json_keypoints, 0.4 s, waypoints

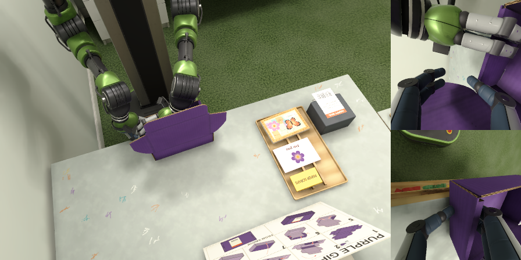R 459 -70 28, 13 46 -88, -15 88 44, 4, tips 0 -10 142, 12 11 146, -12 10 146. L 523 -69 124, 19 -90 -40, -2 41 -91, 40, tips 0 29 145, 12 -27 146, -12 -27 147. Base. Camera 1008 31 974, -47 7 -88, 29 95 -8
{"right": {"points": [443.7, -125.5, 133.7, 460.8, -80.7, 23.1, 457.2, -59.7, 33.6], "thumb": [0.0, -10.3, 141.6], "index": [11.5, 11.4, 145.6], "middle": [-11.5, 9.6, 146.2]}, "left": {"points": [500.6, 38.9, 172.1, 522.6, -56.5, 96.6, 523.6, -80.7, 151.2], "thumb": [0.0, 29.4, 145.2], "index": [11.5, -27.5, 146.3], "middle": [-11.5, -27.5, 146.6]}, "base": [0.0, 0.0, 0.000]}

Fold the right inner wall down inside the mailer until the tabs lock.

{"right": {"points": [443.8, -125.2, 133.9, 460.6, -79.1, 23.9, 457.6, -61.4, 32.7], "thumb": [0.0, 10.7, 130.5], "index": [11.5, -4.6, 138.0], "middle": [-11.5, -13.2, 133.8]}, "left": {"points": [502.3, 38.4, 161.4, 522.5, -57.4, 85.9, 523.2, -81.6, 140.4], "thumb": [0.0, 29.4, 145.1], "index": [11.5, -27.4, 145.9], "middle": [-11.5, -28.5, 146.2]}, "base": [0.0, -0.1, 0.000]}
